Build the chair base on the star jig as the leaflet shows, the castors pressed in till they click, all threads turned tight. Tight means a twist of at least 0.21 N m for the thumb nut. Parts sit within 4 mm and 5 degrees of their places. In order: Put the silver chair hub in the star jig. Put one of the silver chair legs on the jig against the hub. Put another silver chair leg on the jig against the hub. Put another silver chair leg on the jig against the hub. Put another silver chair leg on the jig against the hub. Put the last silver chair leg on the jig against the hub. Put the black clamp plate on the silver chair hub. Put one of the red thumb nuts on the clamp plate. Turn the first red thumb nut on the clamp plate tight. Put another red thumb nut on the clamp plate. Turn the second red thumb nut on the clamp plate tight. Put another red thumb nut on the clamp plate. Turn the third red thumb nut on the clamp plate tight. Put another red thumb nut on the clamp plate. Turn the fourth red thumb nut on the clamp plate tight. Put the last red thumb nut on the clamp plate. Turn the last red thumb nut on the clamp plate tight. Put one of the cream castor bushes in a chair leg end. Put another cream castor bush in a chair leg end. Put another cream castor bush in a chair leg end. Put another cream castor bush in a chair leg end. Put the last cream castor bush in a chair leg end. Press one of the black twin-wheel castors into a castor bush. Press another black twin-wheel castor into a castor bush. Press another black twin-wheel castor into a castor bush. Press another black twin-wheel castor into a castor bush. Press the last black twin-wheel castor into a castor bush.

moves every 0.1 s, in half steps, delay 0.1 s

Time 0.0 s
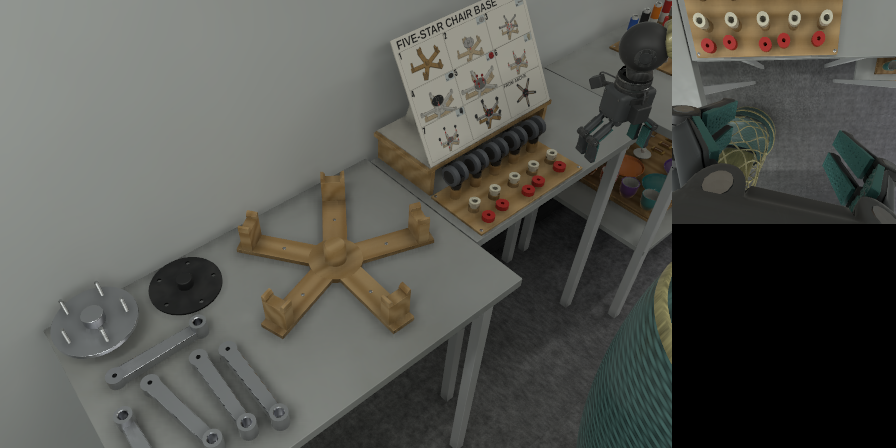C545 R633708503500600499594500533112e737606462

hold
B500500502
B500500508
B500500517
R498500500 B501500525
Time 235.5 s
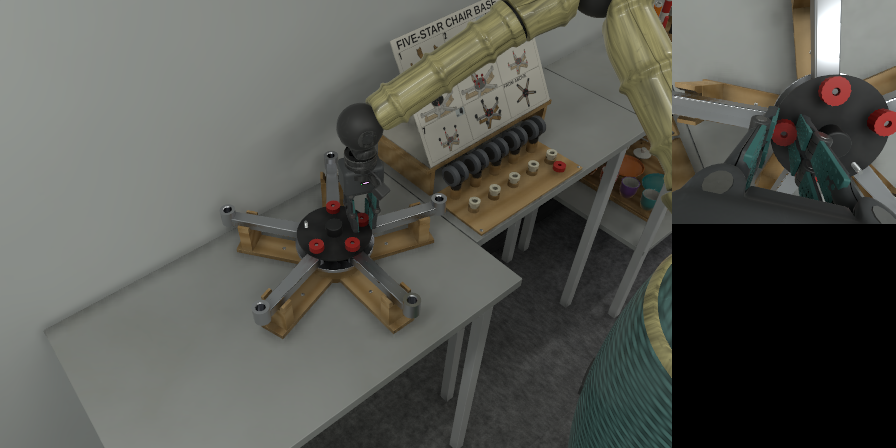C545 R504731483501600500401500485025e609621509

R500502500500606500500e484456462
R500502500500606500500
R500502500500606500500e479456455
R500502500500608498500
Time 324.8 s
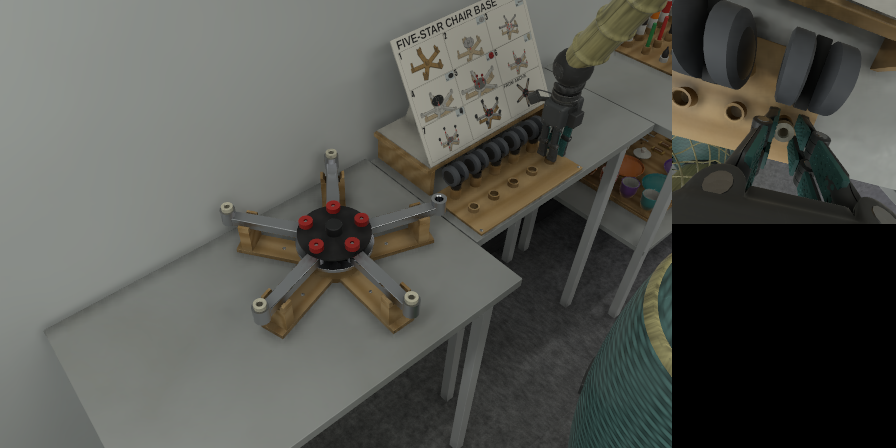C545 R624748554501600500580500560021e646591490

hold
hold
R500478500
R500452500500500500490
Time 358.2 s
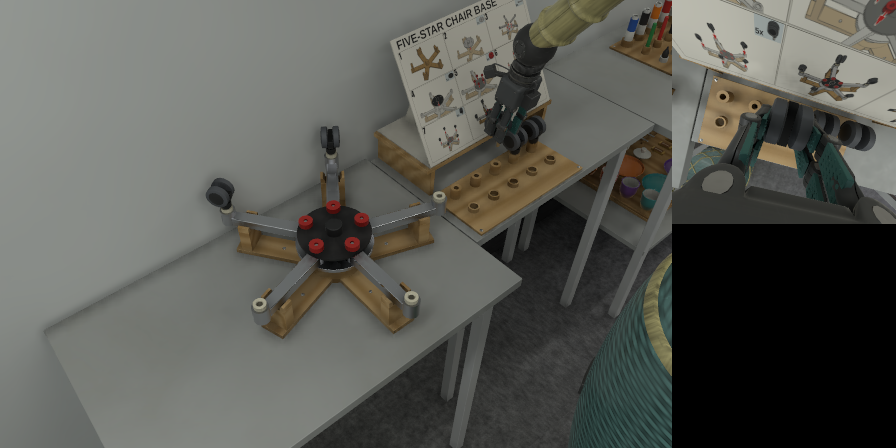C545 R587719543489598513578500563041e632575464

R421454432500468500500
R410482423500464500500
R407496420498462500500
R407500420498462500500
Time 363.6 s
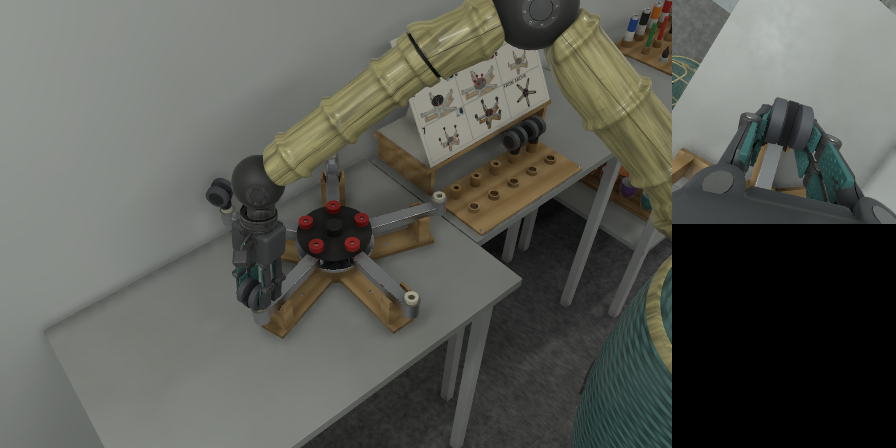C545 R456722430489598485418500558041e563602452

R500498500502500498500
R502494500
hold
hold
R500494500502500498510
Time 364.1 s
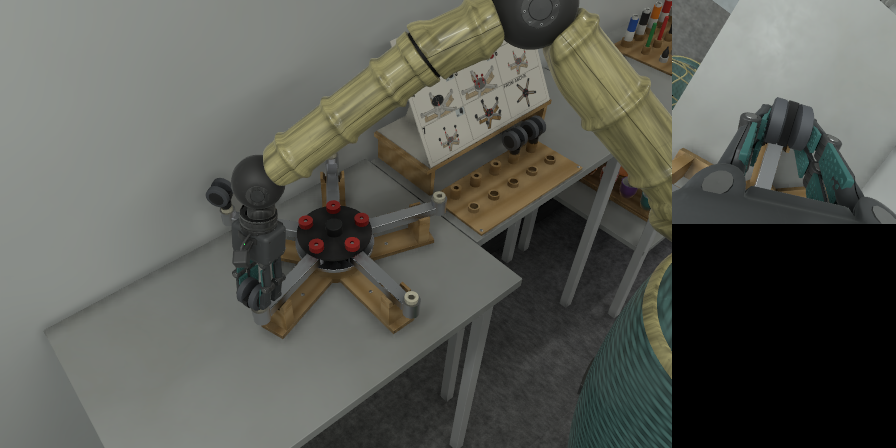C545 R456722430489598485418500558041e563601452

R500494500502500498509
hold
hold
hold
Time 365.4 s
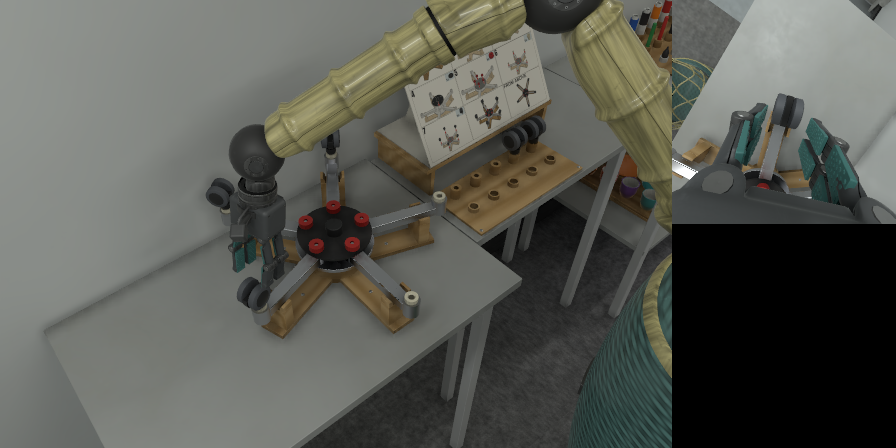C545 R459707432489598486421500561053e571594450

R596496578500534500500e577454509
R594500578500534498500e575460509
R592500577500534498500e572464508
R593500580500534498500e572466506
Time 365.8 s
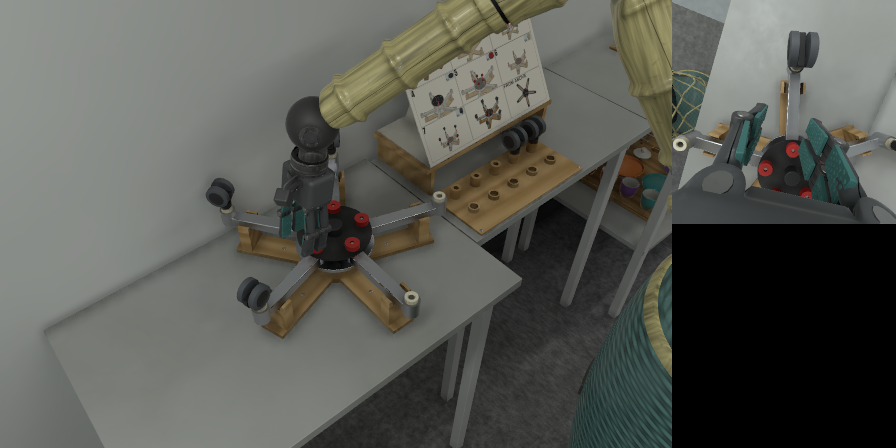C545 R479706449486598489438500578053e589584453

R594500578500534498500e570470502
R594500578500534498500e568472500
R594500578500534498500e565474498
R593498580500534498500
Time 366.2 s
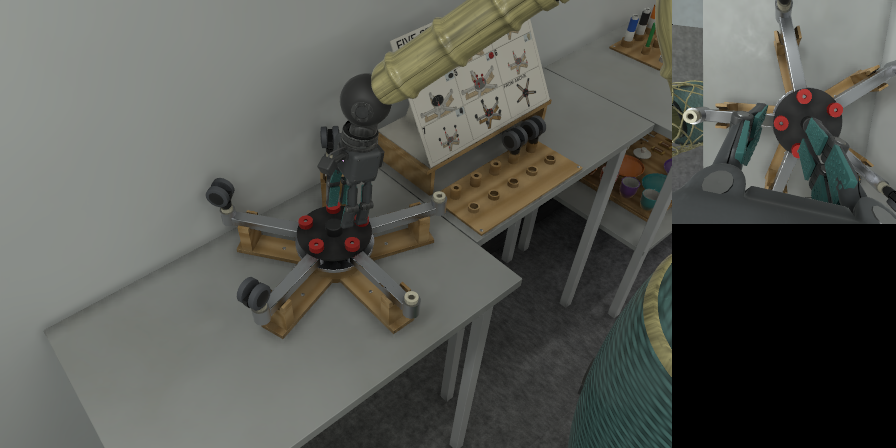C545 R499706466484598493460500592053e605577455

R593500580502534498500
R593500580502534498500
R594498578500534498500
R593498580500534498500
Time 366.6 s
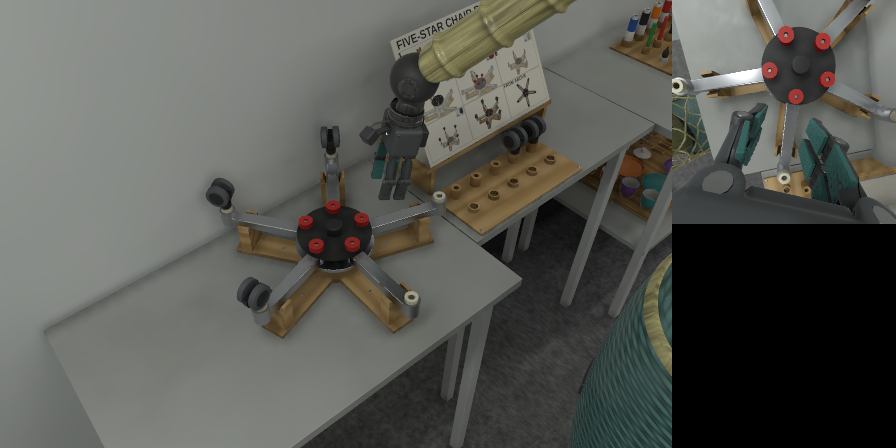C545 R520706483482598497485500599053e619573455

R593500580502534498500
R593500580502534498500
R592500577500534498500
R593498580500536498500
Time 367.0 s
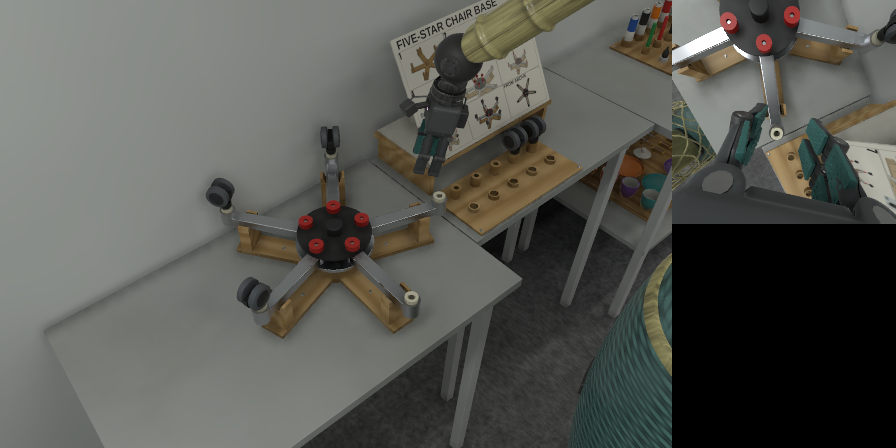C545 R541706500482598501511501599053e631570455

R593500580502536498500
R594498578502534498500
R594498578502534496500
R593500580500534496500
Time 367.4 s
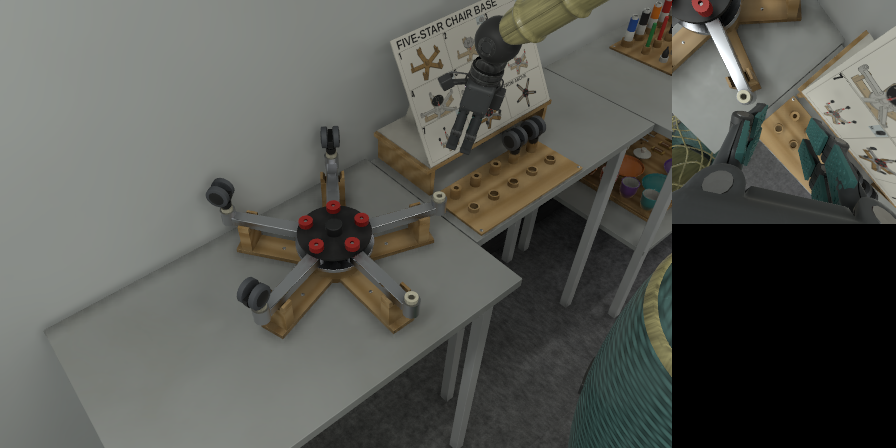C545 R562705518483598506537501593053e640569455

R593500582500534498500
R593498582502534498500
R593498580502534498500
R590508575502534498500
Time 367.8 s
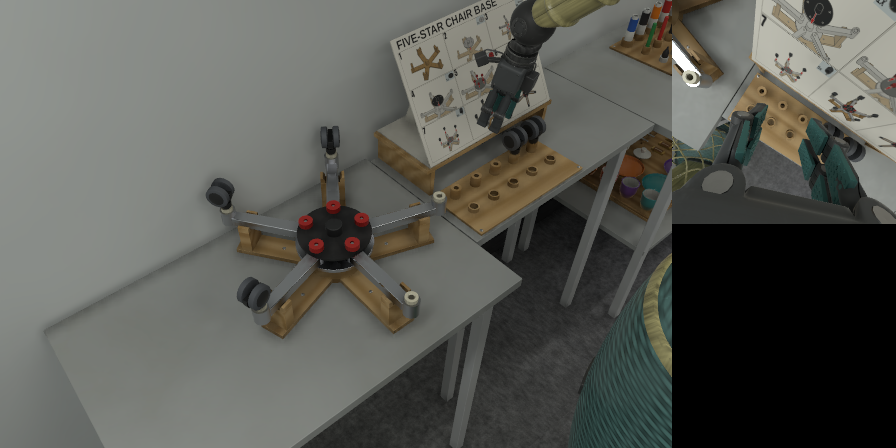C545 R582706535485598509560501580053e646570456

R582520570502530498500
R564540558500524496500
R547560542500518496500
R525570525502510498500
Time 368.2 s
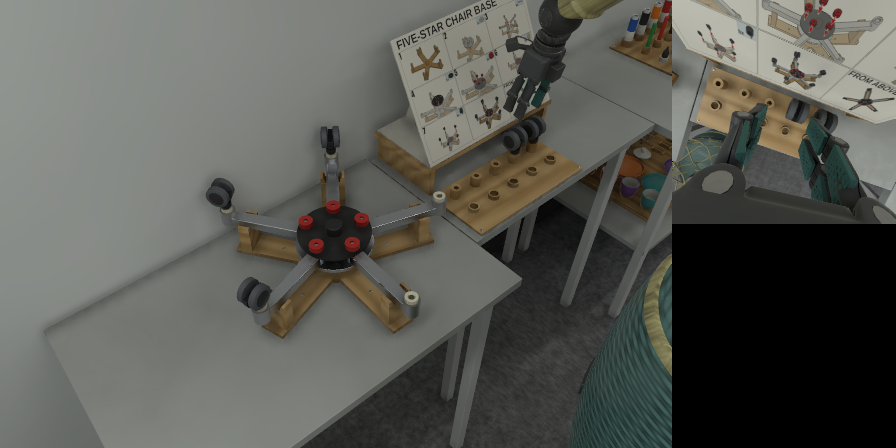C545 R600710549488599512576501565053e647573462

R513568512502504498500
R505554505
R500540500
R498522498
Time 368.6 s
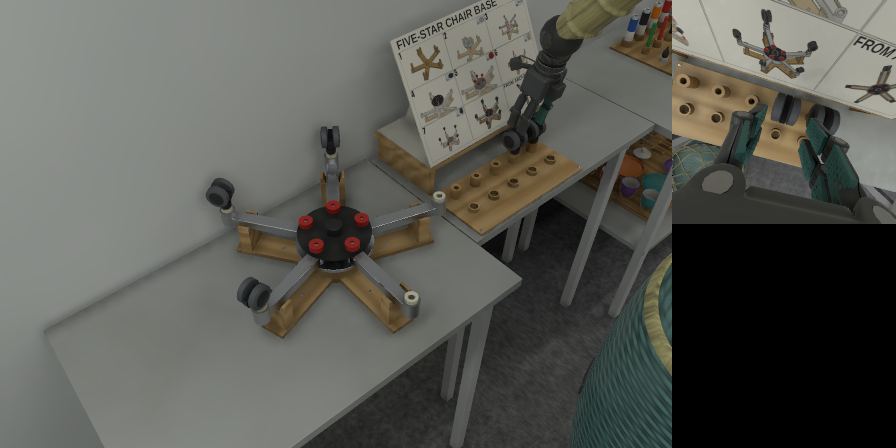C545 R604726553490599513579500561053e643579473

hold
hold
hold
R493518505500502500500
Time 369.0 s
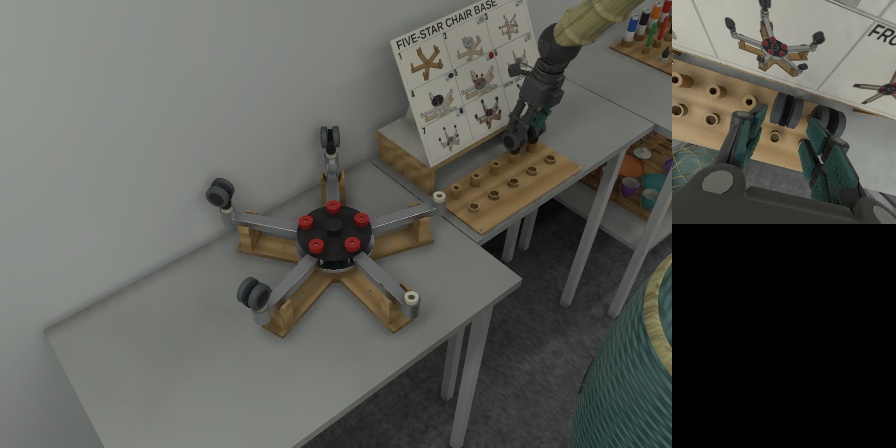C545 R604728553490599513579500561053e643579474

R491536511
R493546509
R498544504
R500538498
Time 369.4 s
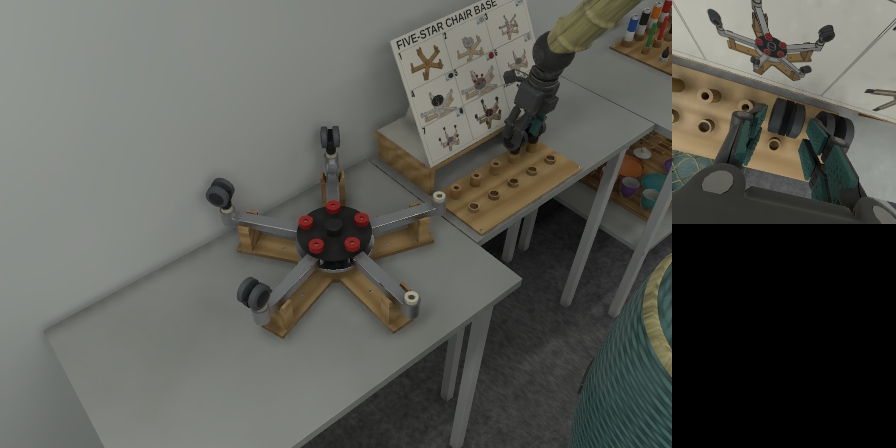C545 R603734555490599513580500560053e640582479

R500534498
R500522498
hold
hold
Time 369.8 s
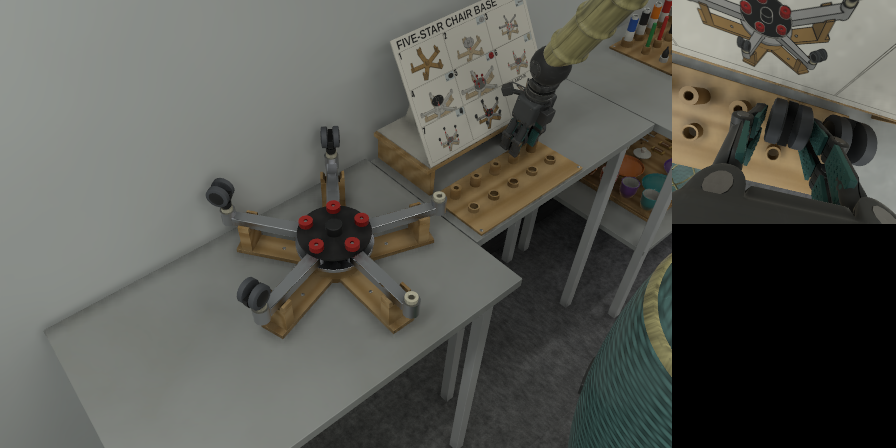C545 R603742555490599513580500560053e638586484

R498496498500500500478
hold
hold
hold
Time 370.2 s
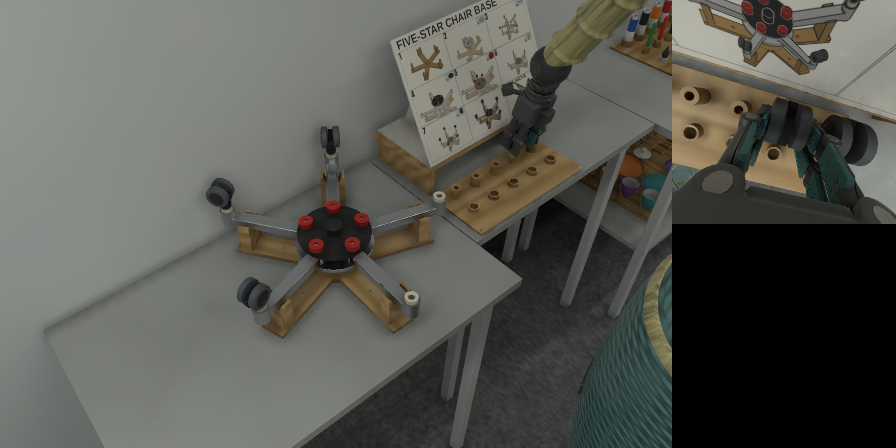C545 R603741554490599513580500560041e638586483

R500500500
hold
hold
R500478500
R500452500
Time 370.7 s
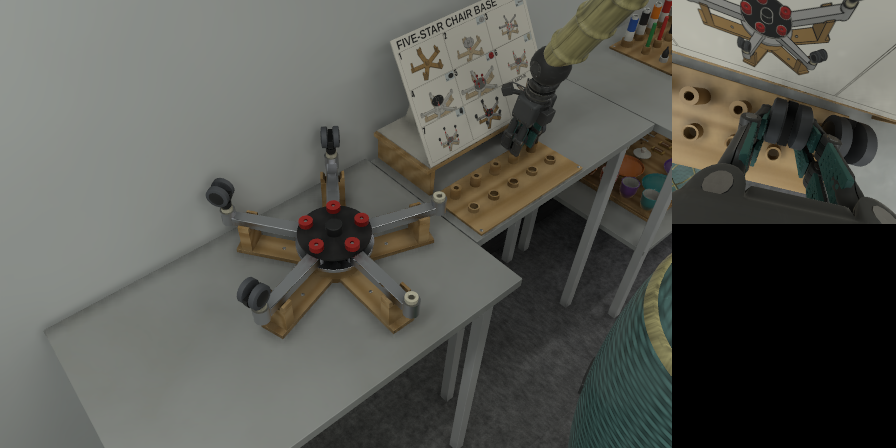C545 R603741555490599513580500560041e638586484

R500426498
R499414494502498500500
R488402482500488500500
R476400465500476500500
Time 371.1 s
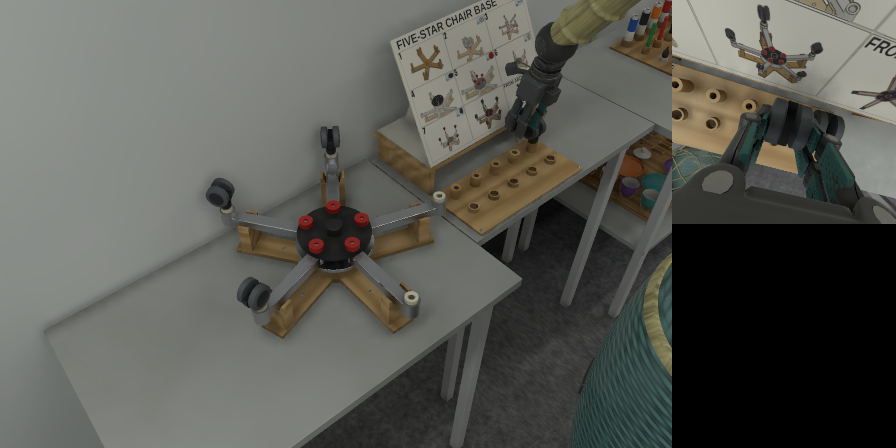C545 R602725554489599514579500562041e642579474

R461422439500456500500
R446452413500438500500e526476449
R437480402498430500500e486478450
R432494397498426500500e469480456
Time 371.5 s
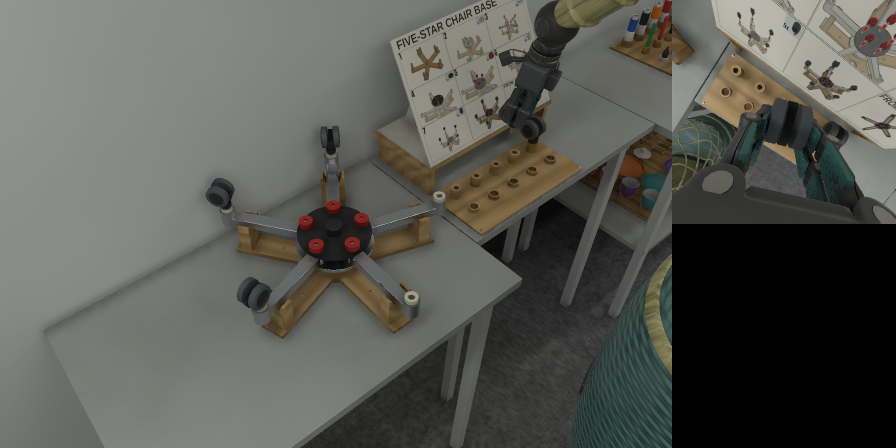C545 R591710537485599508545500589041e648571458

R432500395498424500500e468484462
R436500396498424502500e472488466
R436502398498426502500e477490473
R434502397500426500500e482492480
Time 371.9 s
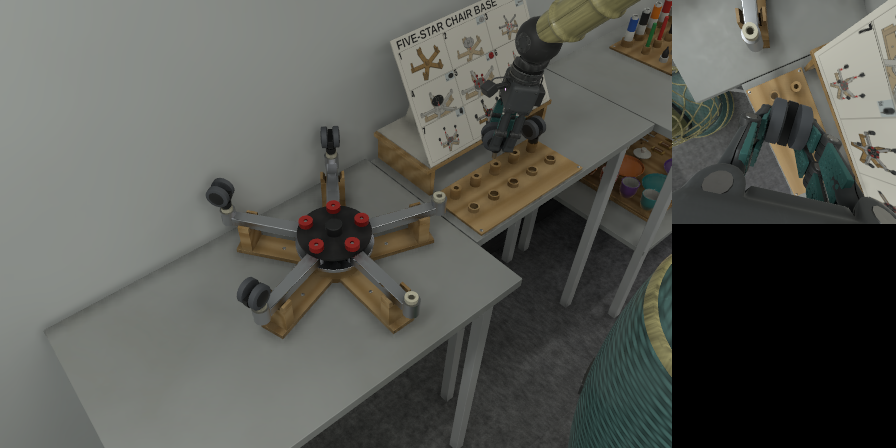C545 R577710514483599499491500600041e640567449

R434500395500424500500e487496488
R436500396498424502500e498502502
R436500398498426502500
R436502398498426502500
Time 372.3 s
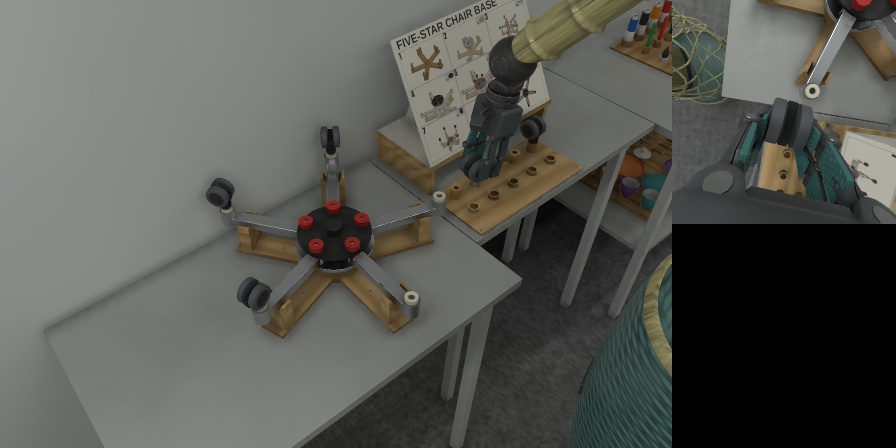C545 R564710495486599491444500583041e638567447

R434502395498424502500
R434500395498424500500e481512528
R436500398498426500500e469512525
R436500398496426502500e462516528
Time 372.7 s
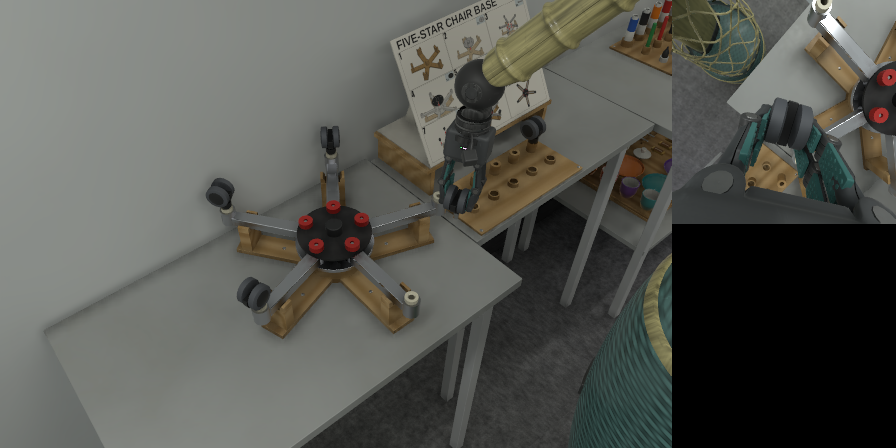C545 R550710473494599485408500540041e635568451

R436500398496426502500
R436500398498426502500
R434500397498426502500
R436502398498428500500
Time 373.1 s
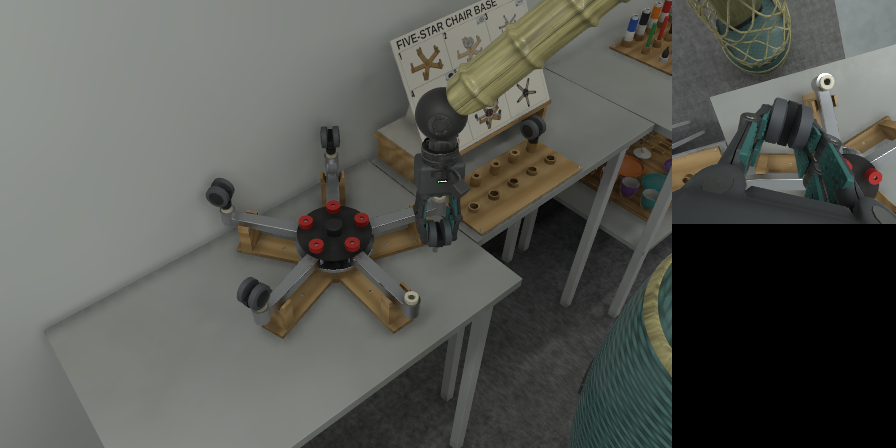C545 R536710451503599484401501485041e625571454

R444502413498436500500e435520508
R456504428496448502500e445518506
R471514452496466502500e457516509
R485522474498482502500e467514508
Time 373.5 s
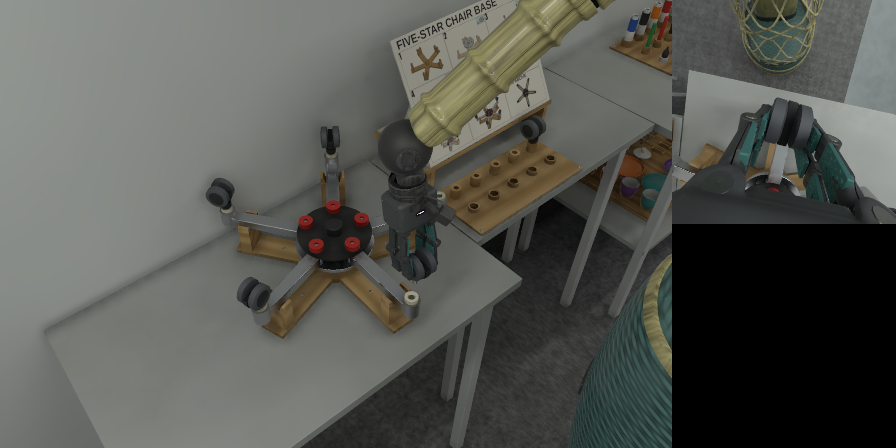C545 R525712432511598486418501442041e609576455

R493516489e483510506
R498506496500498500500
hold
hold
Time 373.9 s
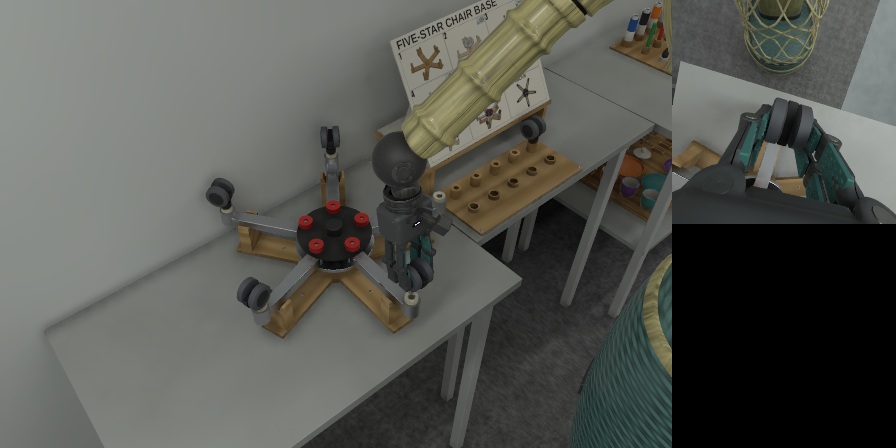C545 R524714431511598486420500440041e607577456

R500502500
R502504498
R502506498
R500510498
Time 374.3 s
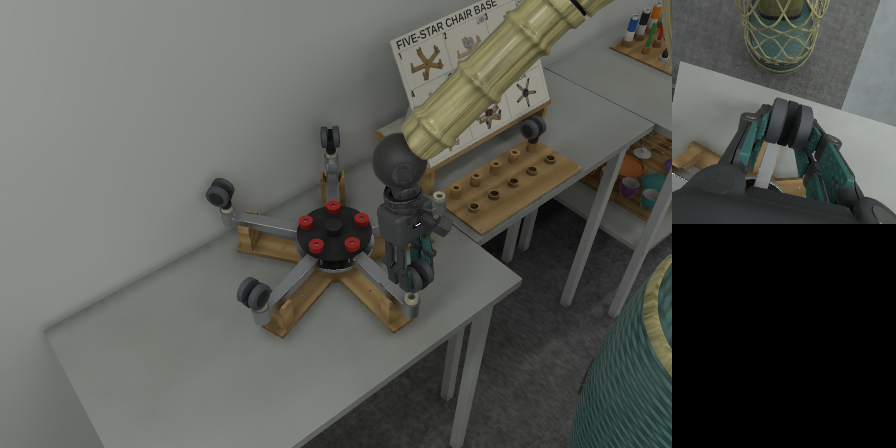C545 R525715431511598486420500440041e606577456

R498518500
R500522500
R500524500
R500522498
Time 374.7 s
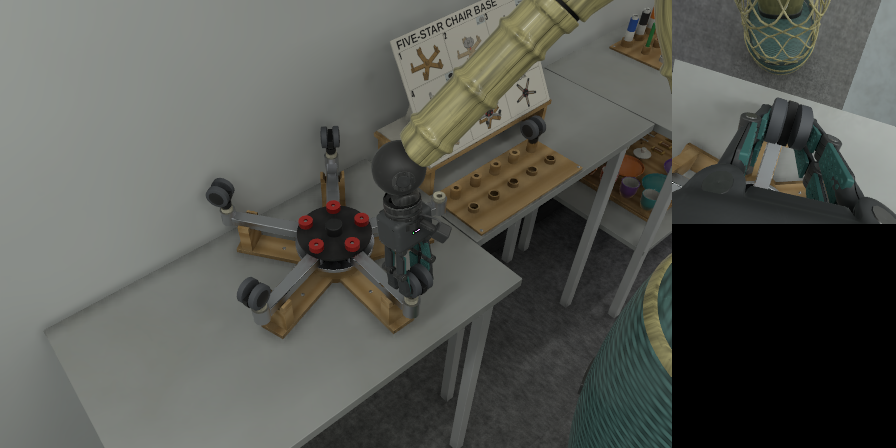C545 R524719431511598486420500440041e604578456

R500512498
hold
R500498500
hold
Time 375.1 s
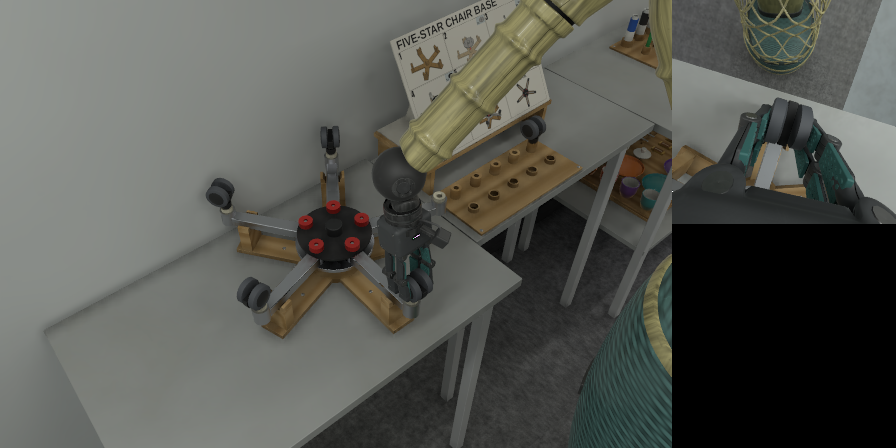C545 R525721431511598486420500440041e602579457

R500502500
R500508500
R500516500
R500524500
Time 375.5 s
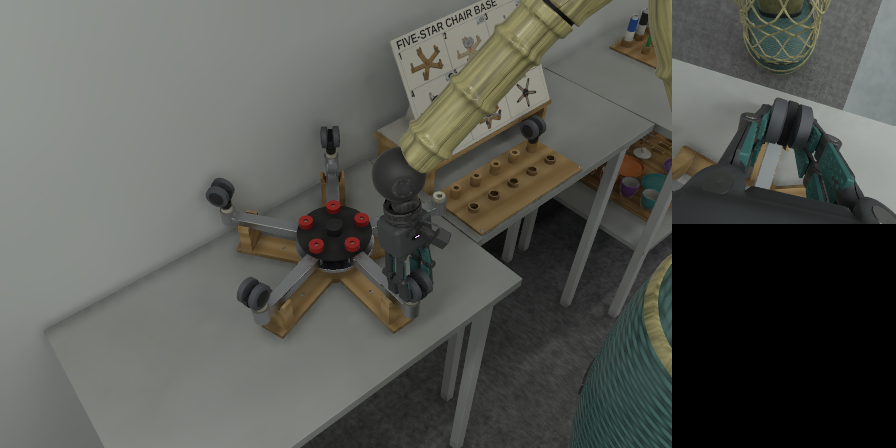C545 R525721431511598486420500440041e601579457

R500532500
R500532500
hold
hold
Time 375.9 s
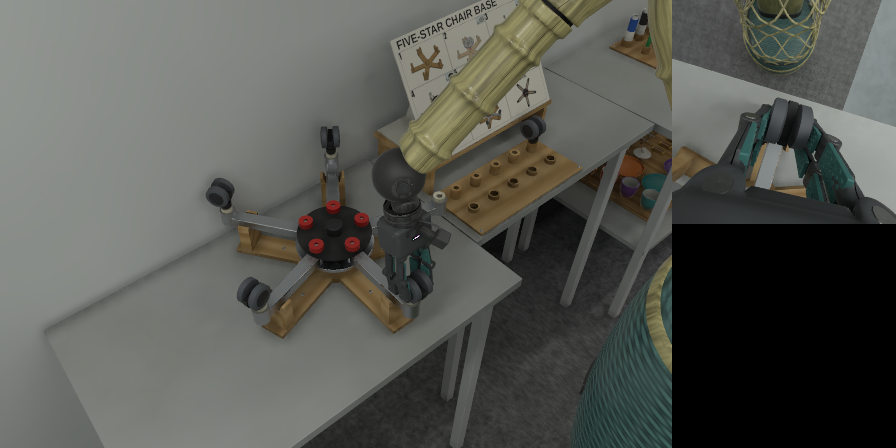C545 R525722431511598485420500440041e601580458

R500514500
R500498500
R500494500
hold
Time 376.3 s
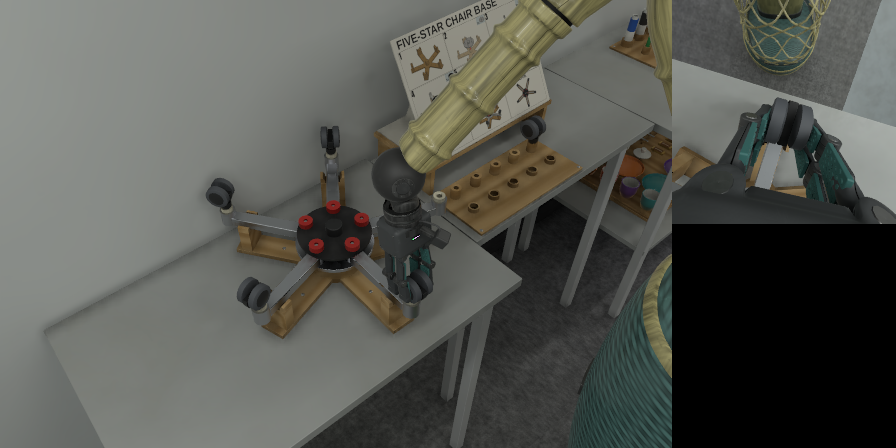C545 R525722431511598485420500440041e602580458

hold
R500494500502500500510
R500494500502500500509
hold
hold
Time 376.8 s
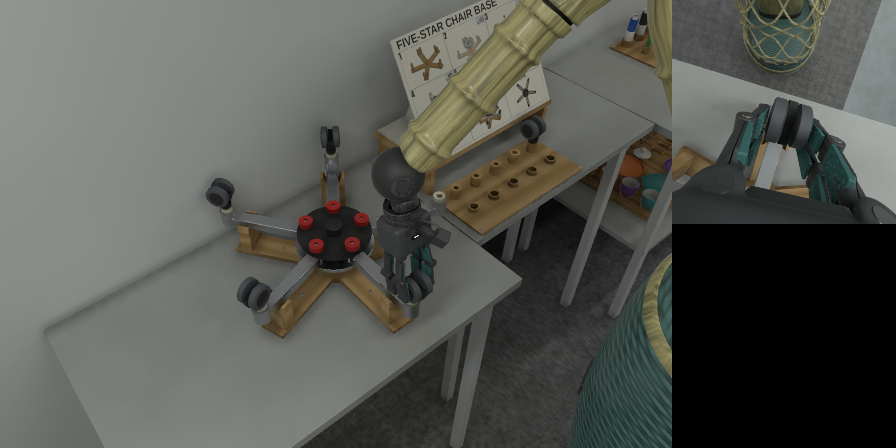C545 R524721431511598486420500440052e602579458

hold
hold
R500500500
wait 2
R500476500
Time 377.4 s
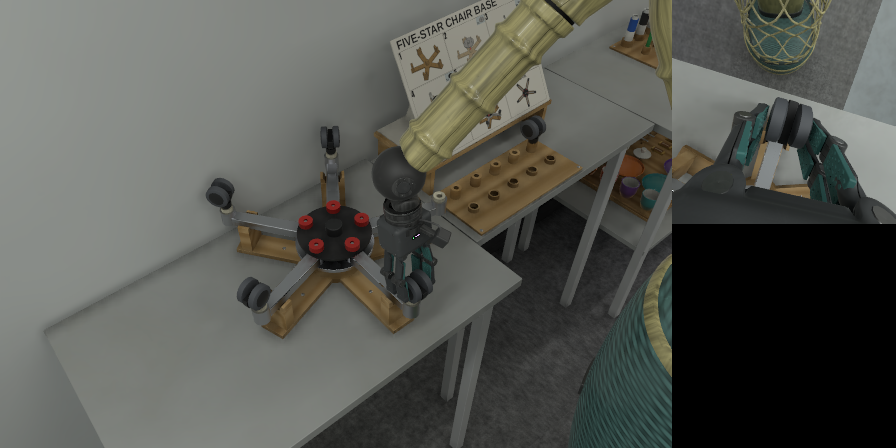C545 R525721431511598486420501440050e602579457

R500452500e533484492
R502438500500502502500e542480489
R505438505500506500503
R524456535500526500500
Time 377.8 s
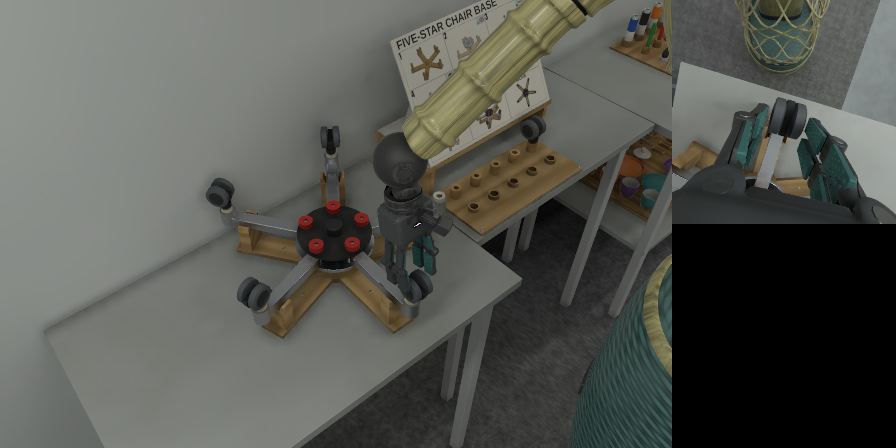C545 R525712431510598486420500440050e608576456

R546478568500546500500
R564490588498558500500e578484501
R567496597500564500500
R567500595500566498500
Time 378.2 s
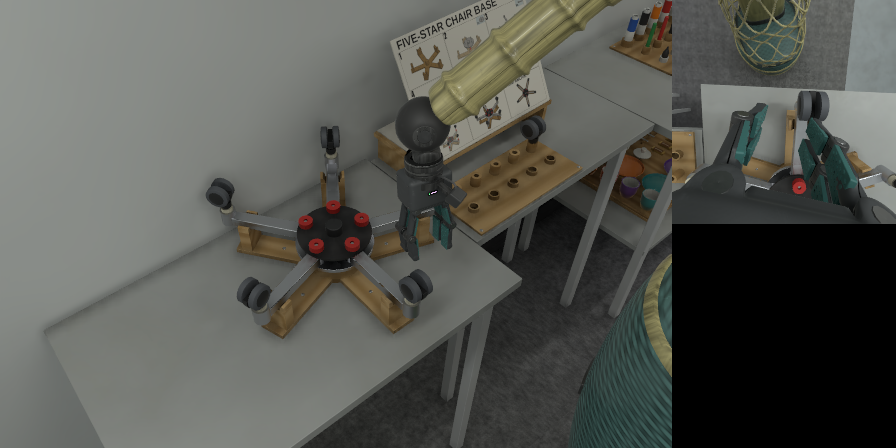C545 R534706444505598483406500467053e624572456

R567500597500566498500
R569500599502566498500e555484476
R565500594502564498500e551488478
R549500566502546498500e565512532
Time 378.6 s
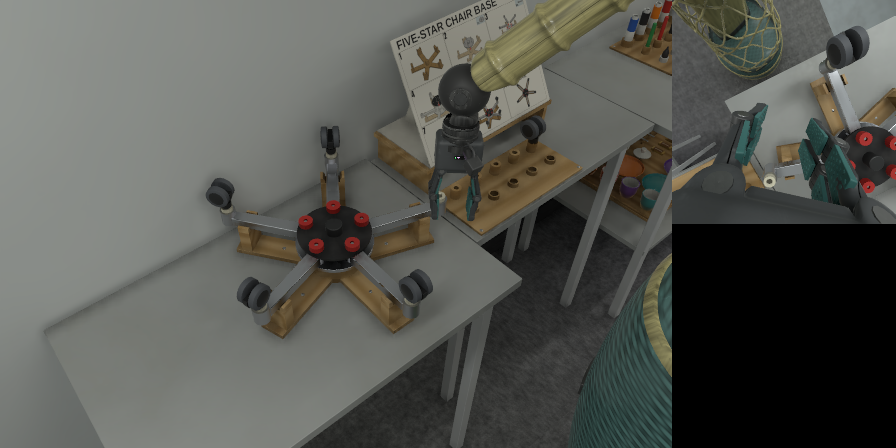C545 R548706465497598482401500517053e639570455

R528500540502528498500e581538584
R519502530502520498500e583554600
R517500526502518498500e579562596
R516498522502516500500e574566587
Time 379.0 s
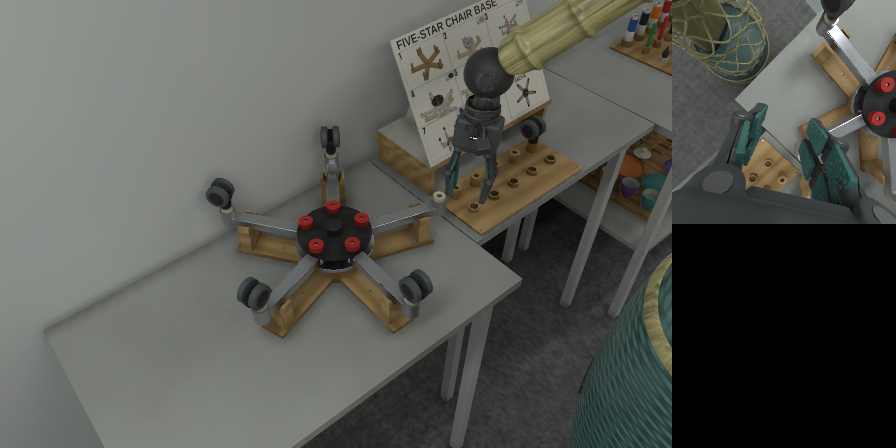C545 R556706476493598483409501542053e656577469

R515498524500516500500e569568579
R519502526500518500500e564568570
R519502528500518500500e566576570
R523498531500522500500e572592575
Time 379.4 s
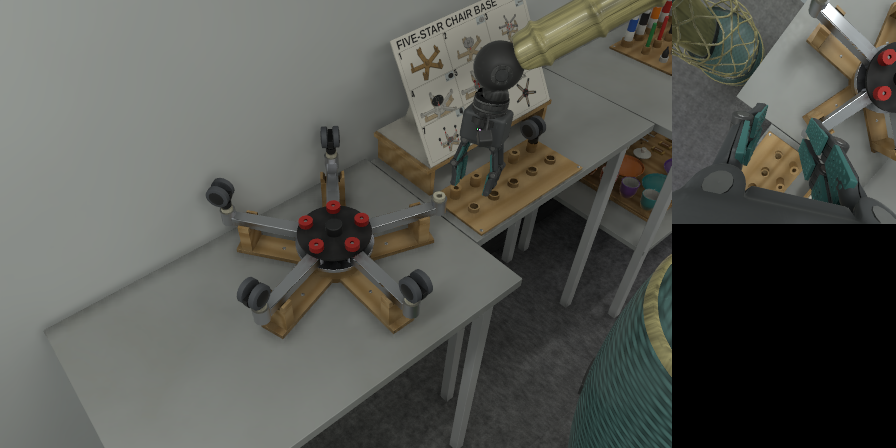C545 R560706482491598485416500554053e672592487

R526498537500526498500e576608575
R527500541500528500500e571612567
R528502540500528500500e564610558
R530500540502528498500e560614551
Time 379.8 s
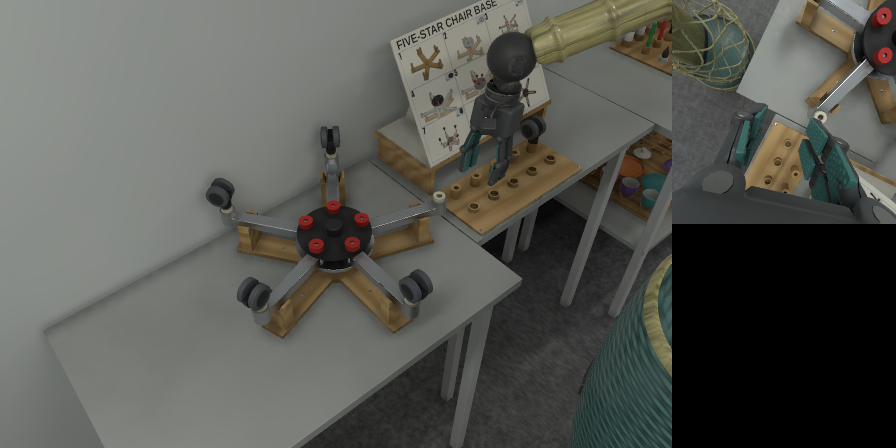C545 R566706490488598487427500569053e688614503

R535500546502532498500e561628547
R538502553500536500500e560634539
R538500555500538500500e547630532
R541500559500540498500e543634525
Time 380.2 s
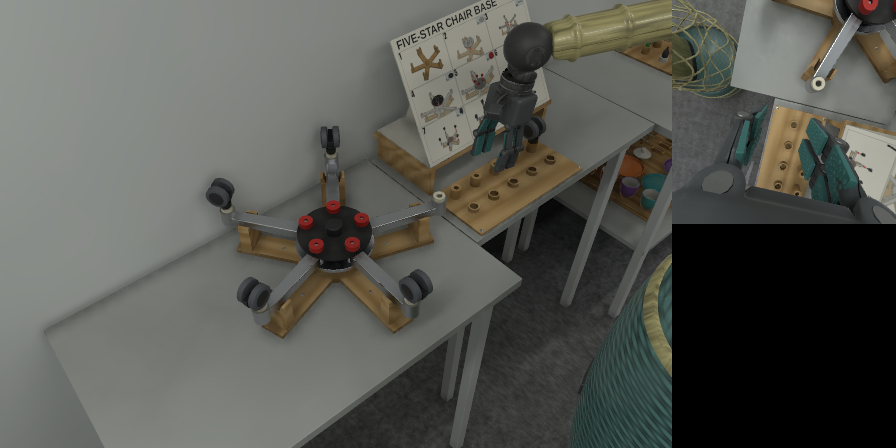C545 R573706501485598490446500584053e702642513

R547500566500546498500e538634517
R552500573500550498500e537630508
R559500581500556498500e530626502
R562500588500562498500
